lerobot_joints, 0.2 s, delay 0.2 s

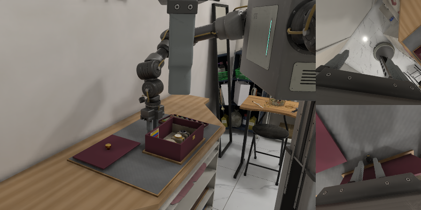R joints 75 35 -110 98 -63 -15 9, 466 -262 51, 0 0 -100, -61 -80 0, 29. L joints -9 136 8 108 -68 41 123, 396 511 492, 0 0 -100, 0 -100 0, 110. Torso joints 872. Base. Camera 408 815 552, 3 -95 -32, -100 -4 2
{"right_j1.pos": 75.4, "right_j2.pos": 35.0, "right_j3.pos": -110.1, "right_j4.pos": 97.8, "right_j5.pos": -63.1, "right_j6.pos": -15.5, "right_j7.pos": 8.6, "right_grip.pos": 26, "left_j1.pos": -9.1, "left_j2.pos": 136.0, "left_j3.pos": 7.7, "left_j4.pos": 107.8, "left_j5.pos": -68.3, "left_j6.pos": 41.1, "left_j7.pos": 123.2, "left_grip.pos": 100, "t1.pos": 871.5, "forward.pos": 0.0, "left.pos": 0.0, "turn_left.pos": 0.0}

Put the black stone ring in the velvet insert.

{"right_j1.pos": 75.3, "right_j2.pos": 34.9, "right_j3.pos": -110.1, "right_j4.pos": 97.8, "right_j5.pos": -63.1, "right_j6.pos": -15.5, "right_j7.pos": 8.8, "right_grip.pos": 34, "left_j1.pos": -9.1, "left_j2.pos": 136.0, "left_j3.pos": 7.7, "left_j4.pos": 107.9, "left_j5.pos": -68.3, "left_j6.pos": 41.1, "left_j7.pos": 123.2, "left_grip.pos": 100, "t1.pos": 871.5, "forward.pos": 0.0, "left.pos": 0.0, "turn_left.pos": 0.0}
